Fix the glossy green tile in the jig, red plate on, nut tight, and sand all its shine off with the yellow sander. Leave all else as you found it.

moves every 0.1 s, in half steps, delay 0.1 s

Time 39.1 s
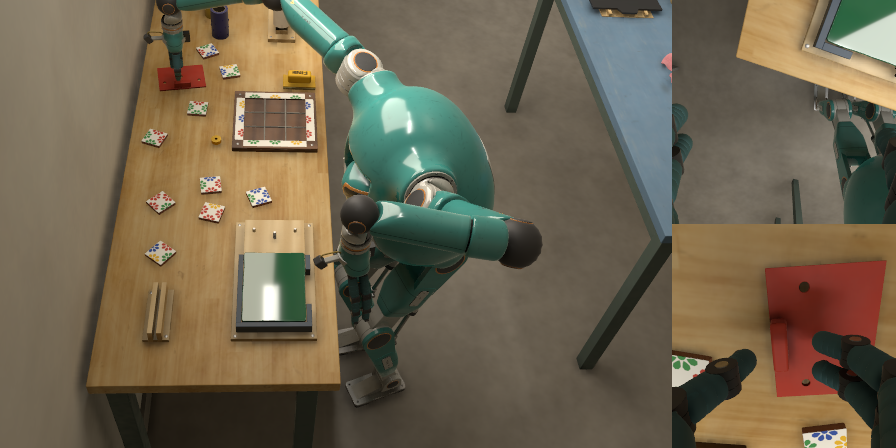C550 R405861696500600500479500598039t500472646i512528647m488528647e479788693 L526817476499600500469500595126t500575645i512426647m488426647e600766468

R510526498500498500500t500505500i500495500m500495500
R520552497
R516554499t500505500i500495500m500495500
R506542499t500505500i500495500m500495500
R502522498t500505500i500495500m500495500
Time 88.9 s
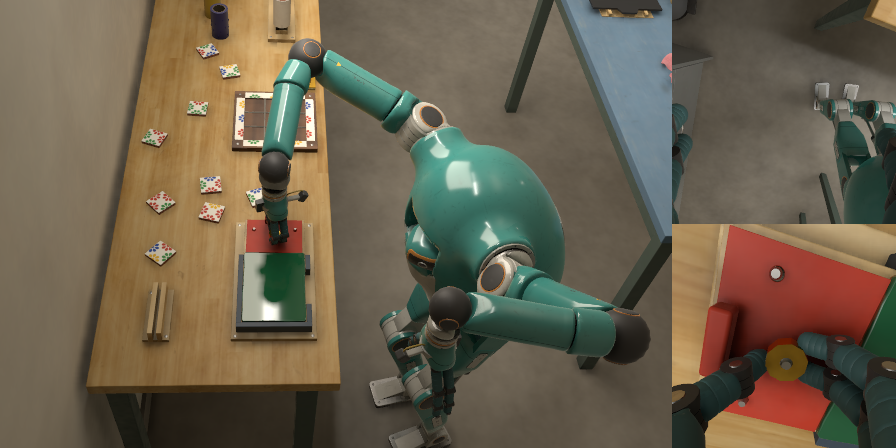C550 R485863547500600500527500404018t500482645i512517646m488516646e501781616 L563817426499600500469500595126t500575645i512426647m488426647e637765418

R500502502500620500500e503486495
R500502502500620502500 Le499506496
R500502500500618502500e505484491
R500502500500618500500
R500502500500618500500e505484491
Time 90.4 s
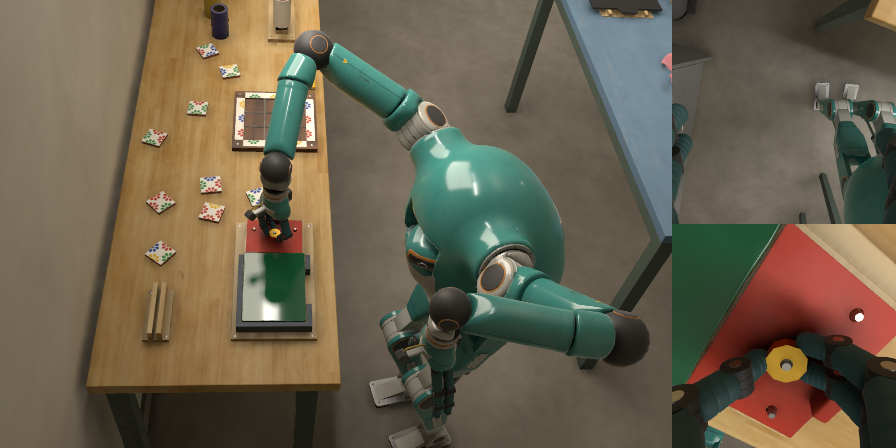C550 R485863546500600500436500577018t500482645i512516646m488517646e504771610 L563817426499600500469499595126t500575645i512426647m488426647e637766418

hold
R501502504500504500500
R501502504500528500500
R501502504500552500500
R503502504500562500500i500483492m500478490e505488491
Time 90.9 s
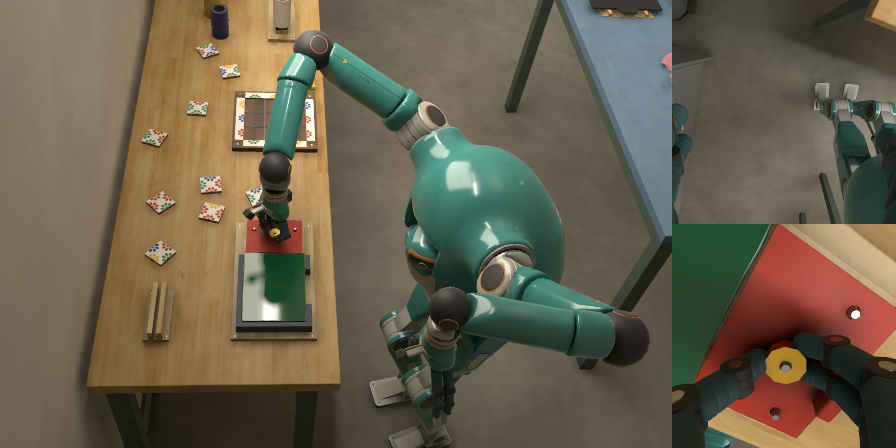C550 R485863546500600500444500583017t500482645i512514646m488518646e504771610 L563817426499600500469499595126t500575645i512426647m488426647e637766418

R505504505500562500500
R505504505500540500500i500486494m500476490
R505504505498516498500
hold
hold
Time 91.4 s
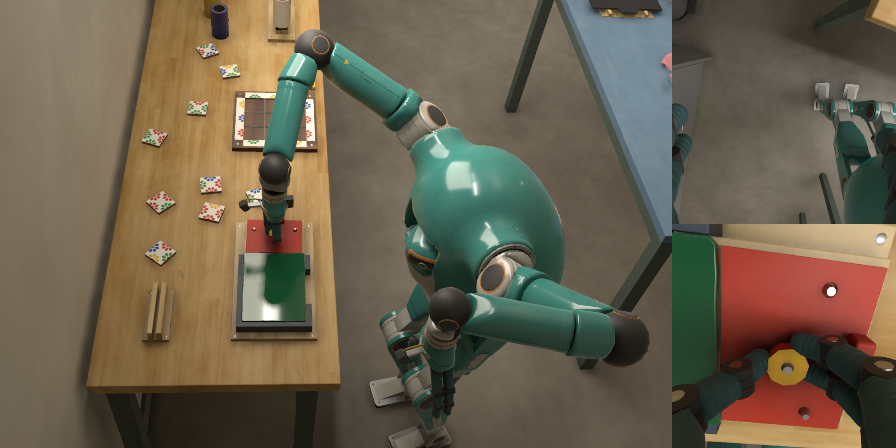C550 R485863546499600501479499598016t500483645i512513646m488519647e504769608 L563817426499600500469499595126t500575645i512426647m488426647e637766418

R505502505t500514495i500492497m500487496
R503500504t500500499i500499500m500501500
R503496504t500499500i500501500m500502500
R503488508t500498500i500503500m500503500
R506462523498496500500t500498500i500504500m500504500
R506440546498490500500t500494500i500512500m500508500
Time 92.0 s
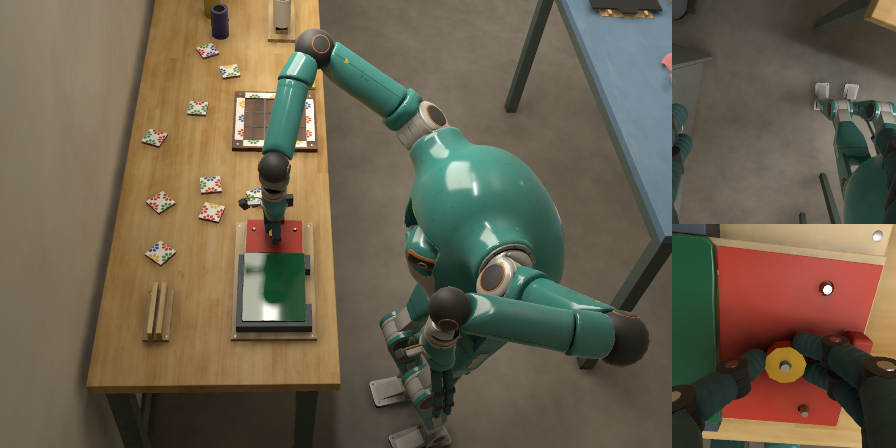C550 R485861547500600500480500598024t500477646i512515646m488521647e506768611 L563817426499600500469500595126t500575645i512426647m488426647e637766418

R508444580500484500500t500485500i500520500m500515500
R510464608500478500500t500486500m500512500
R511482622500474500500
R513492624502472498500i500505500
R513498624502470498500m500502500e569566608
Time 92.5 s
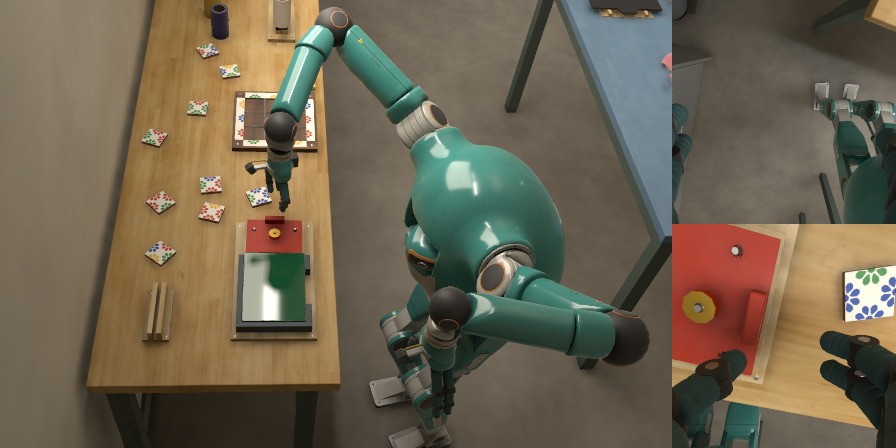C550 R487851570499600499465500594053t500464645i512534646m488534647e518771635 L563817426499600500469499595126t500575645i512426647m488426647e637766418

R512498626500468500500
R510500628502468500500
R511500624502468500500
R511500624502468500500
R512500626502466500500
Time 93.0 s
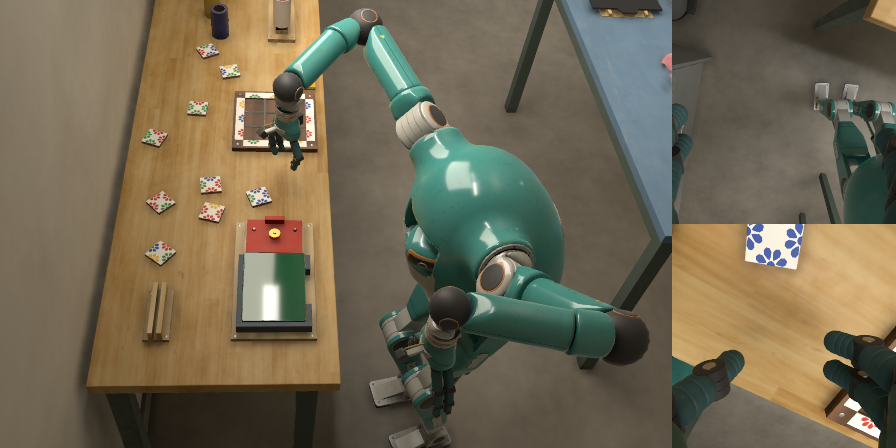C550 R491850608500600499436500577056t500463645i512536646m488536647e545792663 L563817426499600500469499595126t500575645i512426647m488426647e637766418

R511500624502466500500
R511500624502466500500e569548523
R511500624502466500500e564534515
R509502624500466500500e554516509
R512502626502466500500e545498504
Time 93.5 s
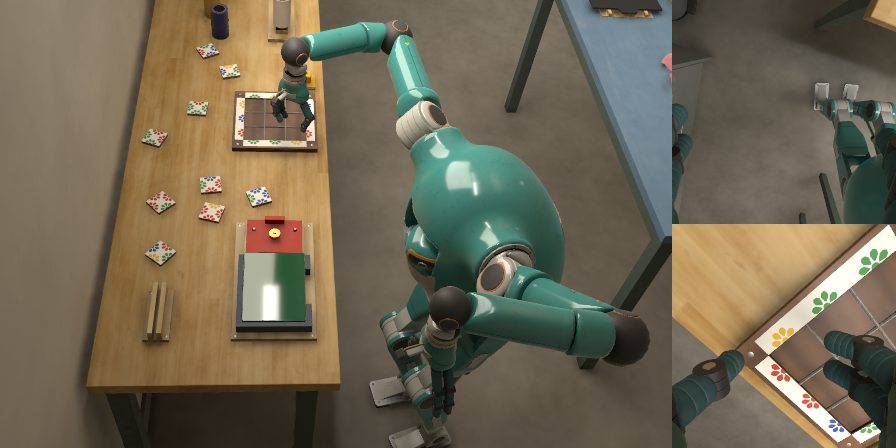C550 R493850638500600499417500556056t500463645i512536646m488536647e561802669 L563817426499600500469499595126t500575645i512426647m488426647e637766418

R511498624502466500500e537490502
R512500626502466500500e526480500
R509500624502468500500
R509500624502470502500
R509502624502470502500
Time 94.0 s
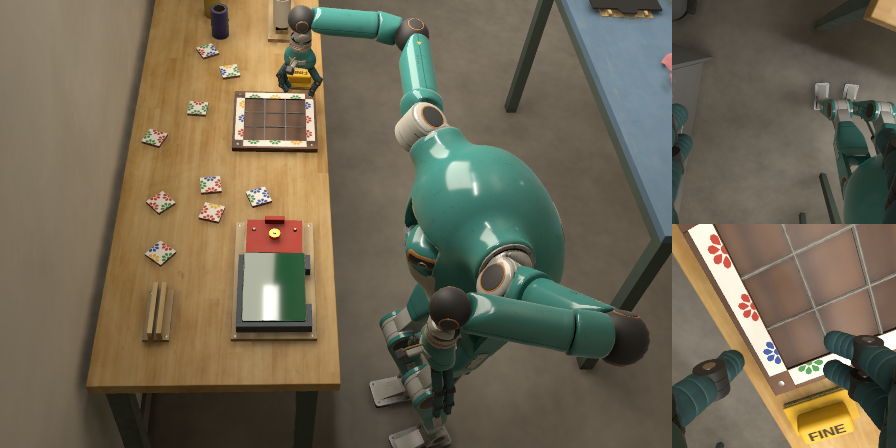C550 R497850677500600499403500526056t500463645i512536646m488536647e571799669 L563817426499600500469499595126t500575645i512426647m488426647e637766418

R511506624502470500500e480498499
R510512620502472500500e464498500
R507524600502478500500e461498497
R505532576502484500500
R501522542
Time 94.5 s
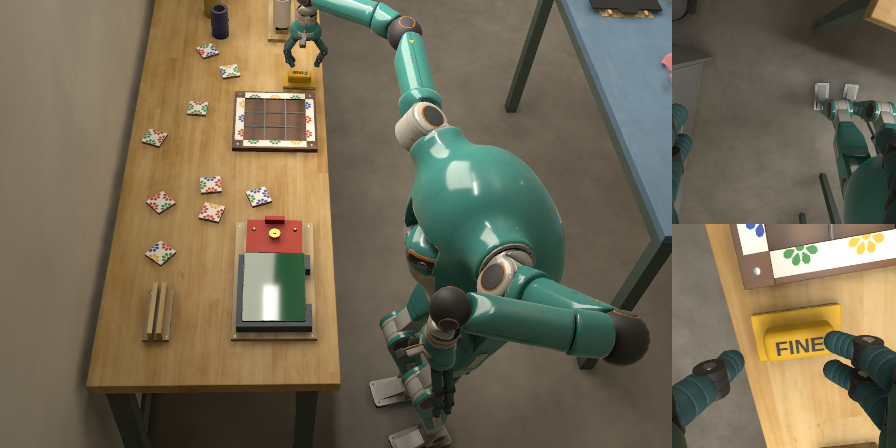C550 R500853706500600499400500504056t500463645i512536646m488536647e564799669 L563817426499600500469500595126t500575645i512426647m488426647e637766418

R498508513
hold
hold
hold
R500500500
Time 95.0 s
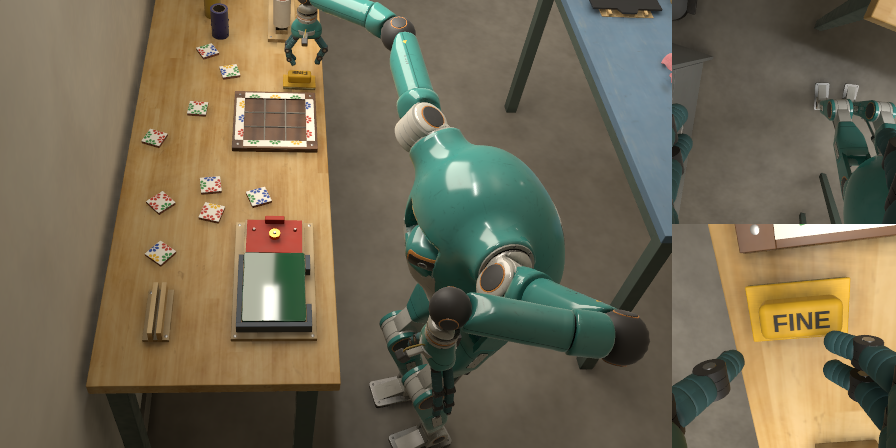C550 R500857711500600500400500500056t500463645i512536646m488536647e561799668 L563817426499600500469500595126t500575645i512426647m488426647e637766418

R498500498500522500500
R493504493500562500500
R490506490500592502500
R490506492500600502500
R492504491500602500500e496502501
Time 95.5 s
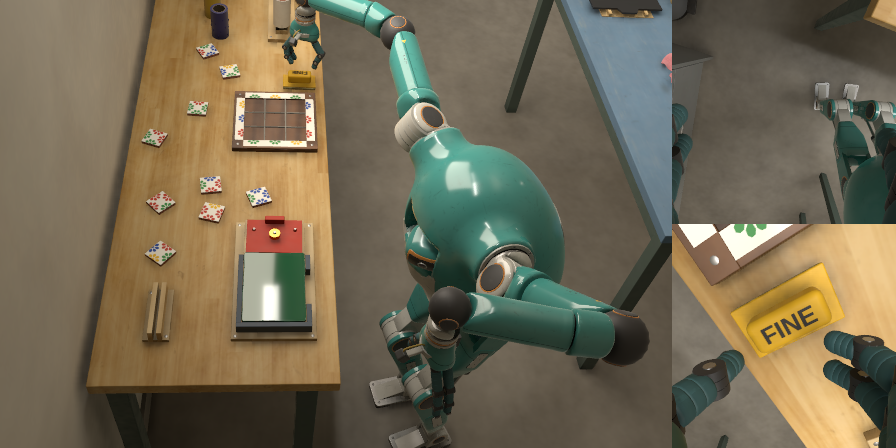C550 R498857710500600500412500548056t500463645i512536646m488536647e561798668 L563817426499600500469500595126t500575645i512426647m488426647e637766418

R492504491500600500500
R490506492500600500500
R490508492500602500500
R491504493502580502500
R495502495500538502500
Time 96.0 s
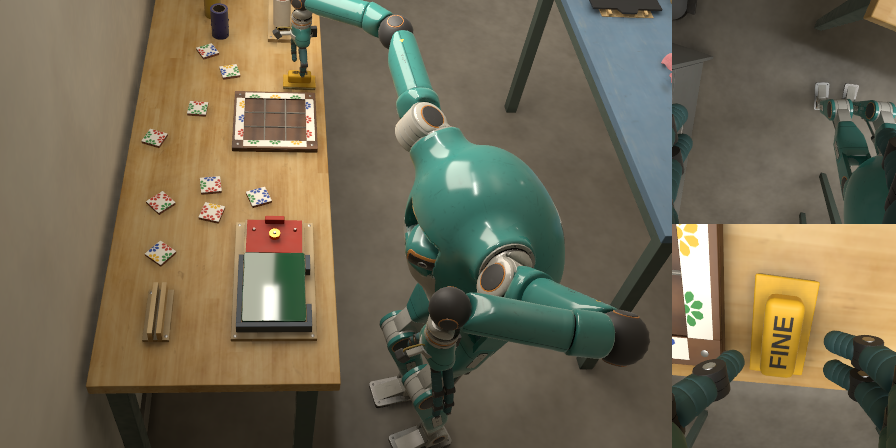C550 R495859707500600500492500600056t500463645i512536646m488536647e559797668 L563817426499600500469500595126t500575645i512426647m488426647e637766418

R500500498500510500500
hold
R500500500
R500514500t500505500i500495500m500495500
R500538502
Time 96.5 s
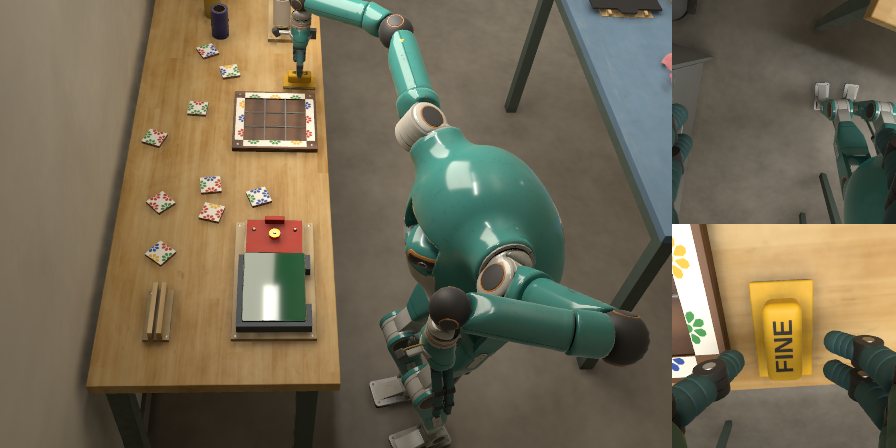C550 R495859707500600500496500600056t500463645i512536646m488536647e559797668 L563817426499600500469500595126t500575645i512426647m488426647e637766418

R500548502t500505500i500495500m500495500
R500542500t500505500i500495500m500494500
R500526500t500505500i500495500m500494500e500510500
R500510500t500505500i500495500m500494500
Rt500505500i500495500m500494500
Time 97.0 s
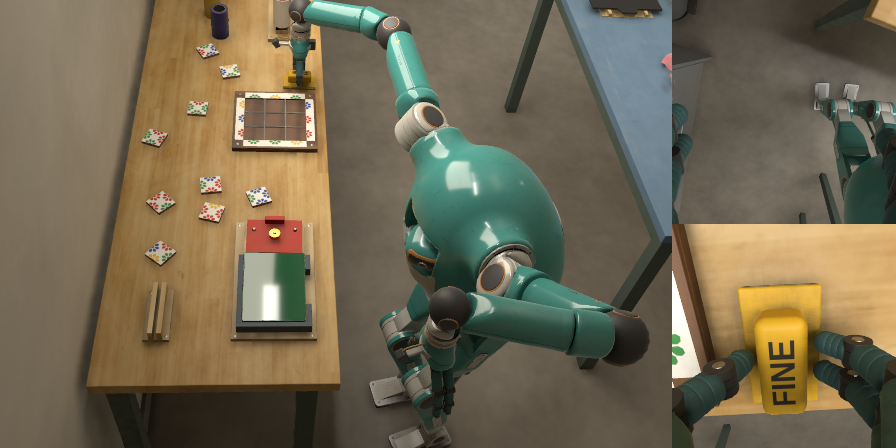C550 R495869707500600500496500600040t500471645i512528647m488528647e558798668 L563817426499600500469500595126t500575645i512426647m488426647e637766418

Rt500505500i500495500m500494500
Rt500505500i500495500m500494500
Rt500505500i500495500m500494500
Rt500499500i500495500m500499499
Rt500506498i500496499m500495498
Rt500517494i500489496m500487495
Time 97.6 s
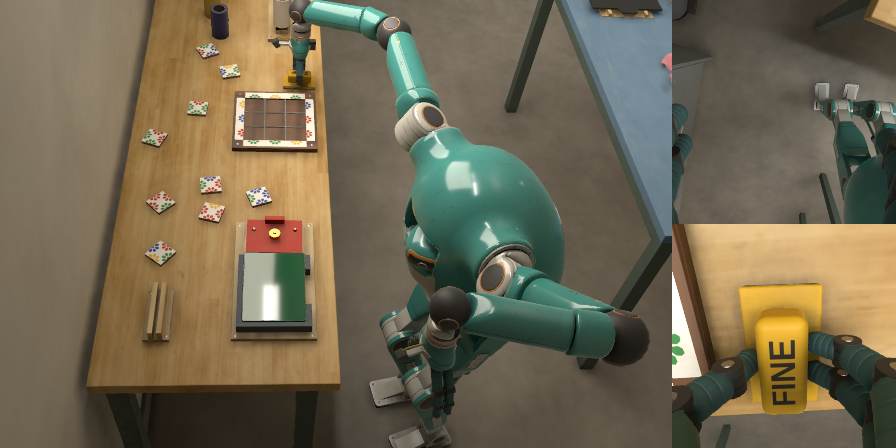C550 R495869707500600500496500600029t500476646i512522647m488522647e558799668 L563817426499600500469500595126t500575645i512426647m488426647e637766418

Rt500528488i500482493m500480492
Rt500529487i500480492m500478492
Ri500479492m500477491
R500486500
R500464500
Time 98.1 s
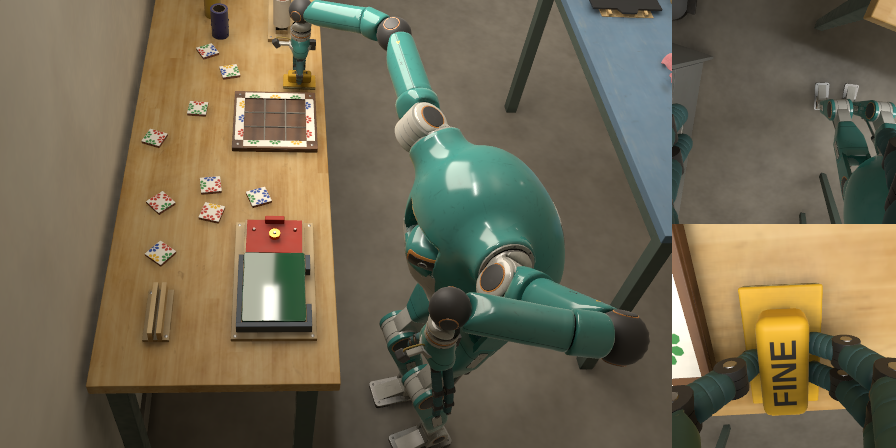C550 R496869707500600500496500600026t500478645i512521646m488521646e558799668 L563817426499600500469500595126t500575645i512426647m488426647e637766418

R500446500
R500436500
R500448500
R500476500
hold
